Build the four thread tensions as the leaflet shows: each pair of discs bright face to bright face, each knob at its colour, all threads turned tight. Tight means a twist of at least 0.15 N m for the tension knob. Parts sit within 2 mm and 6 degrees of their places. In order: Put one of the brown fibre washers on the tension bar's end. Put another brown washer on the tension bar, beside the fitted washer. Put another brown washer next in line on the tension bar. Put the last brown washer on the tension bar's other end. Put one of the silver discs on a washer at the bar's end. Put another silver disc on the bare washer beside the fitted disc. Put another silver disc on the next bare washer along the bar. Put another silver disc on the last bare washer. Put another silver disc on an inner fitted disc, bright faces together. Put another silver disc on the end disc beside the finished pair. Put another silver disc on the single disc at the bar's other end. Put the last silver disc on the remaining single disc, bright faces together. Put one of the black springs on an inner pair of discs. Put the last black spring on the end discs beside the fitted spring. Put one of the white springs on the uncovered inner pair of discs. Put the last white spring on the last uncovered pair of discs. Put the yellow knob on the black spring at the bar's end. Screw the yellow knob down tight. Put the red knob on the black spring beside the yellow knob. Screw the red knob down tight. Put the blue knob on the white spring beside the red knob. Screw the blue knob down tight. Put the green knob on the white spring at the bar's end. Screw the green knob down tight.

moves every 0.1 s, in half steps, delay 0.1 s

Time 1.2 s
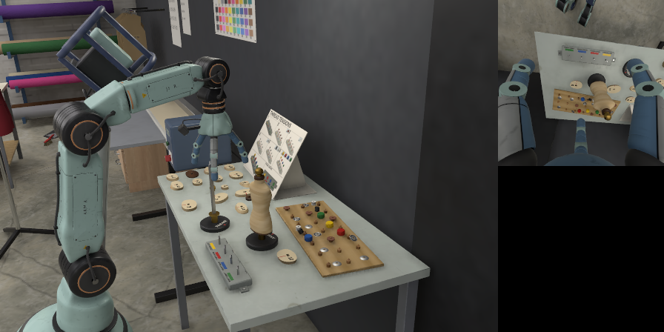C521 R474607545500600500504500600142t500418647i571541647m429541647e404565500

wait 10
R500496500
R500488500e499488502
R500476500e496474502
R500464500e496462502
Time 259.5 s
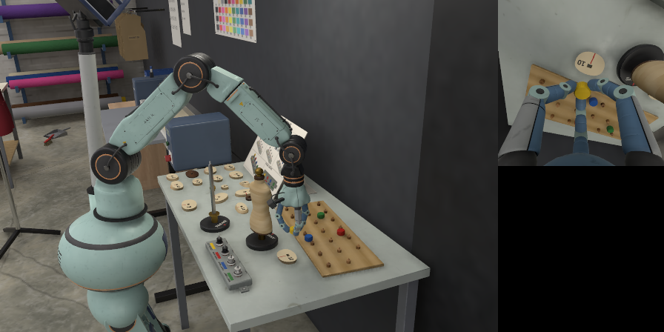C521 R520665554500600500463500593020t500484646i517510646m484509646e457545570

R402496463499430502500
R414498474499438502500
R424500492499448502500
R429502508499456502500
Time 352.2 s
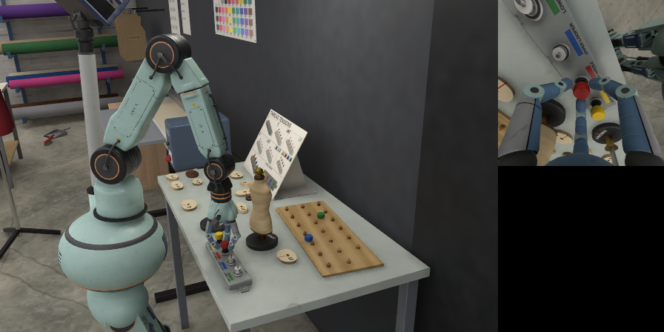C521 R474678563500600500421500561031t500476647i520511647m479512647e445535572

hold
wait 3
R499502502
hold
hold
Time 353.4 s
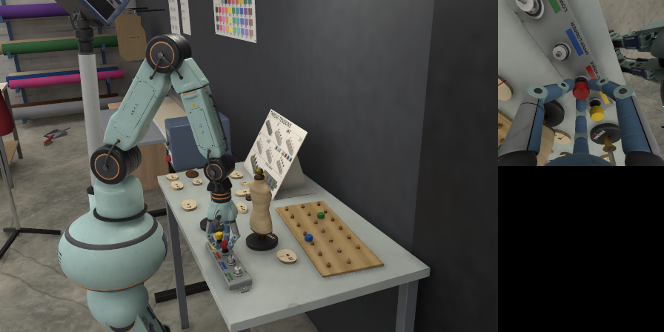C521 R474678563500600500424500565024t500481648i518510648m482510647e445535572

R500500500498550499500t500505498i495497498m504498498
R500500500500582500500t500511495i487493493m511493494
R500500500500598500500t500516492i481489489m517489490
R500500500500600500500t500518491i478489487m519488488
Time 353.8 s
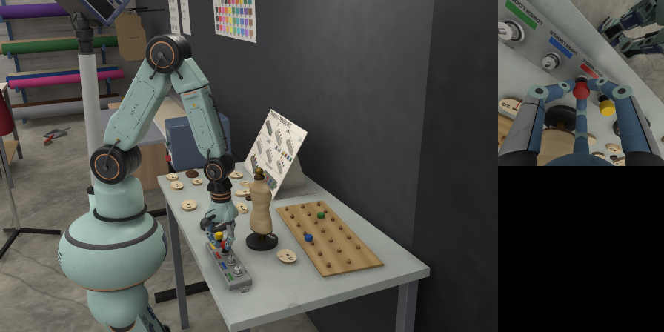C521 R474678563500600500466500594021t500482647i517509647m485510646e445535572

R500500500500598500500
R500498500500600500500m517488489
R500498500500600500500t500516492
R500500500500600500500
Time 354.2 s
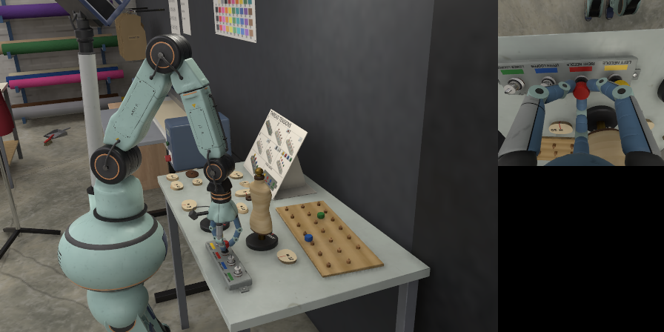C521 R474678563500600500539500592020t500482647i516509646m485510646e445535572

R500498500500598500500
R502498501500600500500
R502500501500600500500
R502498501500600500500
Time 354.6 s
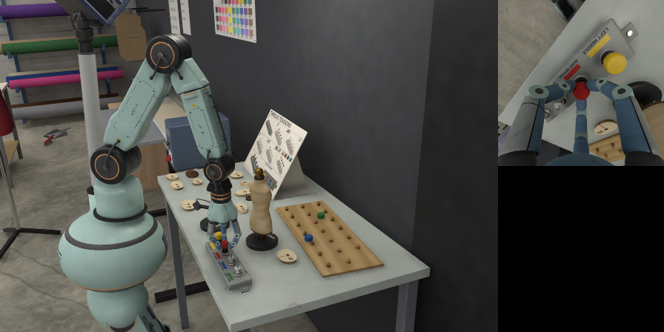C521 R474678563500600500591500541020t500482647i516509646m485510646e445535572

R502498501500598500500
R500500500500600500500
R500498500500600500500
R502498501500600500500
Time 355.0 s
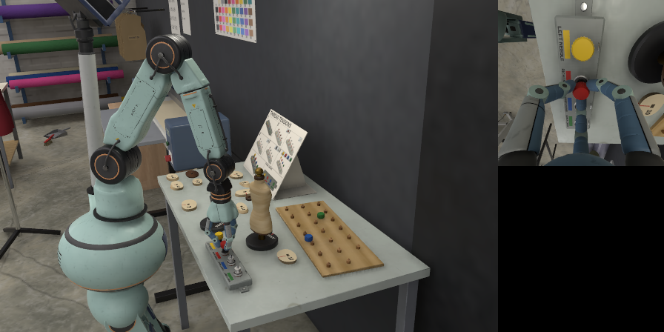C521 R474678563500600500591500459020t500482647i516509646m485509646e445535572

R503500499500600500500
R501498498498592499500
R500498500498558499500
R500500500500522500500
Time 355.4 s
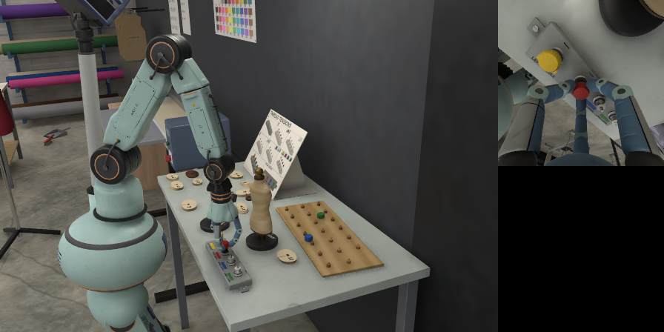C521 R474678563500600500558500419020t500482647i516509646m484509646e445535572

R501498498t500514493i482492491m515489491
Rt500512494i485493492m512491493
Rt500510496i488494495m510492495
R500498500500498500500t500504498i496498498m504498498
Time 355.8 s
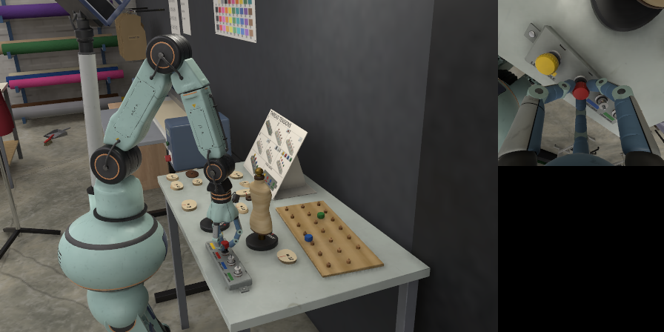C521 R474678563500600500557500418021t500482647i516509647m484509646e445535572

R500500500500496500500t500499500i501500500m500501500
R500500500500492500500t500497500i503501500m498502500
R500500500500482500500t500496500i503502500m497502500
R500500500500450500500
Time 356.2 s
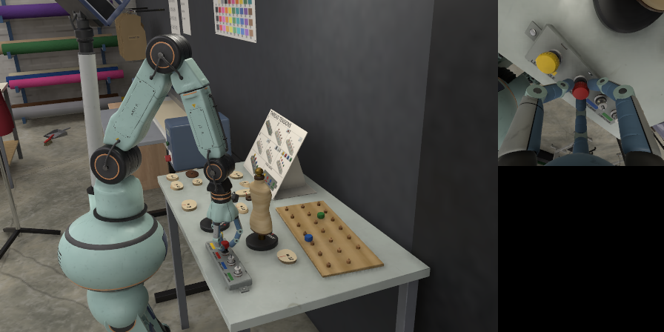C521 R474678563500600500563500422027t500478647i519510647m482511646e445535572

R500500500500416500500
R500500500500402500500i501501500
R500500500500400500500
R500500500500402500500m499500500
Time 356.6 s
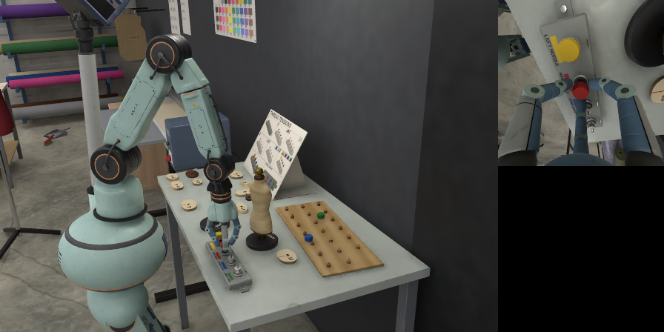C521 R474678563500600500599500489030t500477647i520512647m480512646e445535572

R500500500500398500500
R500500500500400500500
R500500500500400500500
R500500500500398500500
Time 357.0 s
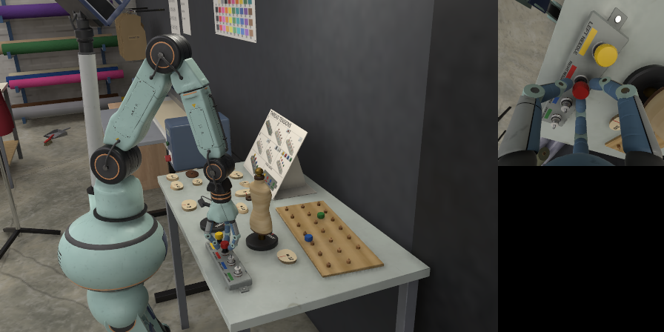C521 R474678563500600500585500553031t500477647i520512647m479512647e445535572

R500500500500400500500
R500500500499400502500
R500500500499402502500
R500500500500400500500
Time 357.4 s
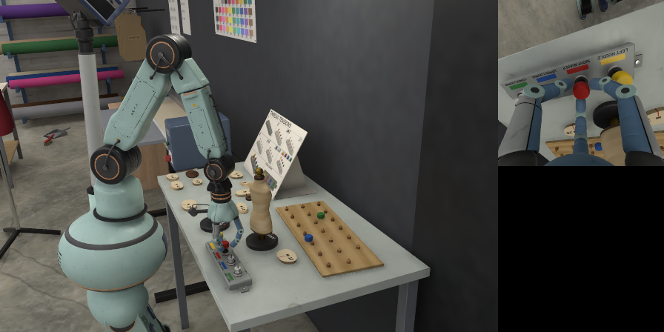C521 R474678563500600500526501596031t500477647i520512647m479512647e445535572

R500500500502398501500
R500500500500400500500
R500500500500402500500
R500500500500398500500
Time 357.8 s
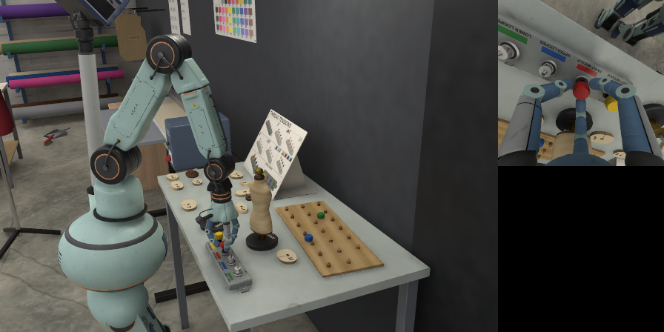C521 R474678563500600500452500588031t500477647i520512647m479512647e445535572

R500500500500408500500
R500500500500442500500
R500500500500480500500
hold
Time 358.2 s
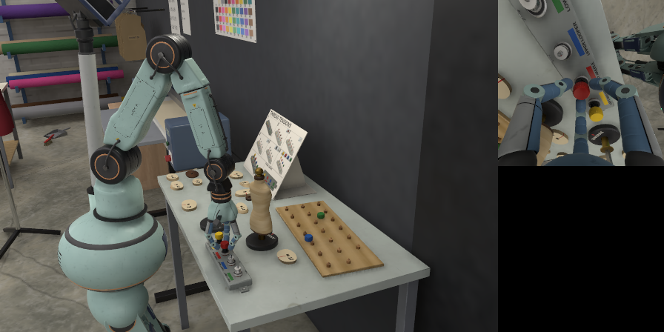C521 R474678563500600500419500559031t500477647i520512647m479512647e445535572

hold
R500500500500502500500t500506500i495497500m504498500
R500500500500504500500
R500500500500508500500t500506500i495497500m504498500
R500500500500518500500t500501499i499499499m505498500
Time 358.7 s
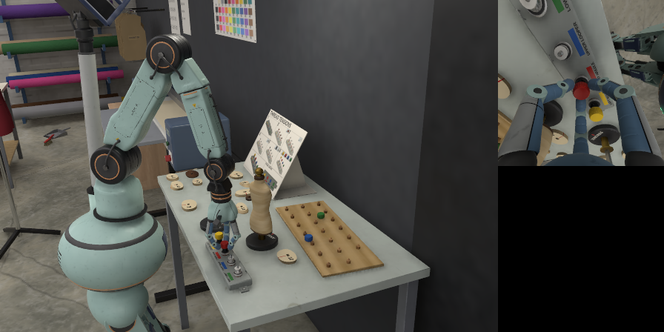C521 R474678563500600500420500560024t500481647i517510647m482510647e445535572

R500500500500552500500t500509496i489494494m510494495
R500500500500588500500t500518491i478488487m519488488
R500500500500602500500t500522488i473486483m524485483
R500500500500606500500t500523487i472485481m525484482
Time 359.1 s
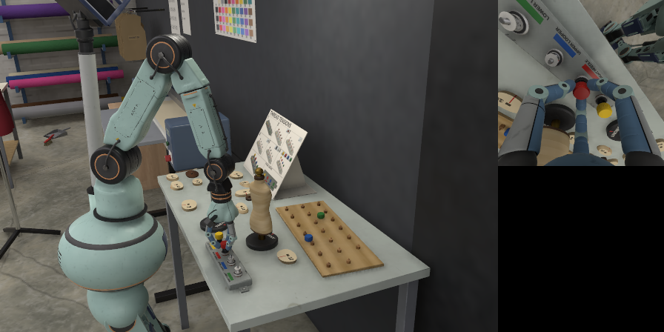C521 R474678563500600500457500590020t500482647i516509646m484509646e445535572

R500498500500604500500m525485482
R500498500500606500500
R502498501500606500500
R502498501500608500500
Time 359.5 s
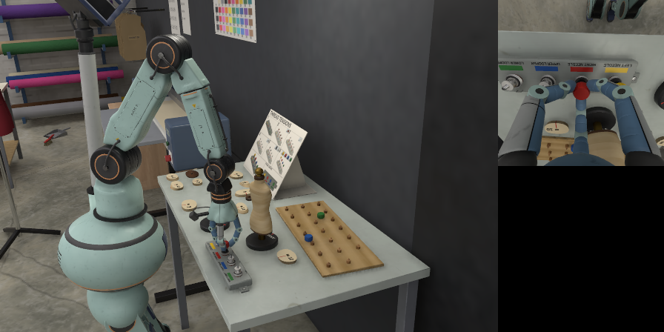C521 R474678563500600500535500594020t500483646i516509646m484509646e445535572

R502498501498606499500
R502498501498606499500
R502498501500604500500
R502498501500608500500
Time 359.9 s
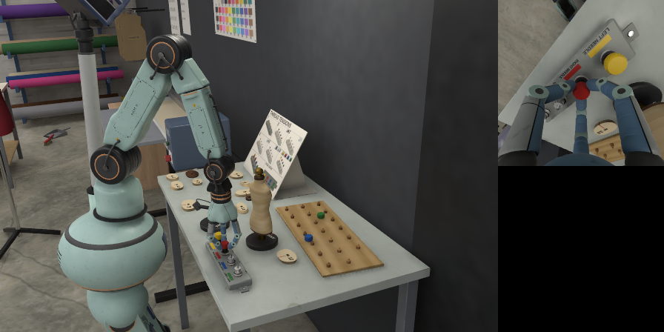C521 R474678563500600500595500532020t500483646i517508646m485510646e445535572

R502498501500608500500
R502498501500604500500i471487481m523483483
R502498501500588500500
R503498499498570499500i469493482m521479483
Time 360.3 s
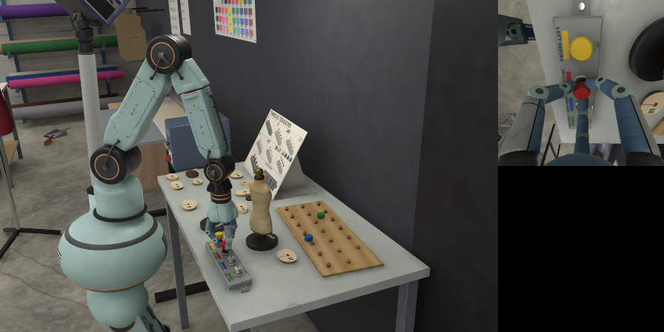C521 R474678563499600500594501466020t500483646i518503646m487513646e445535572

R503498499498554499500i468496482m520476483
R503498499501546498500i467497482m518475483
R503498499501538498500i467498482m518474483
R503498499498532499500
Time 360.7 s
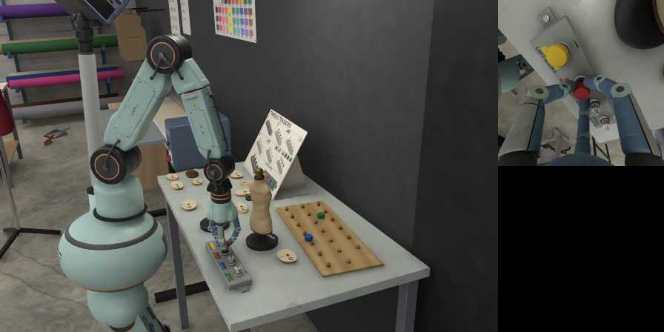C521 R474678563500600501572501430020t500483646i518503646m488514645e445535572

R503498499498524499500t501522488i466498482m517473483
R503498499500520500500t501522488i466499482m516472483
R503498499500518500500
R503498499500516500500t501522488i466499482m516471482
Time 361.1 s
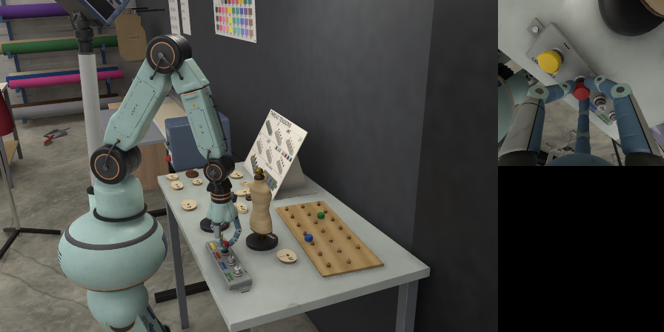C521 R474678563499600500560501420020t500483646i518504646m487513646e445535572

hold
Rt501522488i466500481m517471481
hold
Rt501522488i466499481m517471481
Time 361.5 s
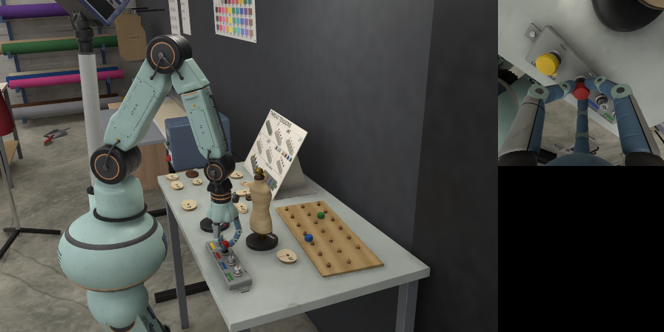C521 R474678563499600500558501418019t500483646i516506646m486511646e445535572

Rt501517491i474495486m517479486
Rt500506498i491499497m506493497
Rt500499500i502499500m500502500
Rt500497500i503501500m498503500
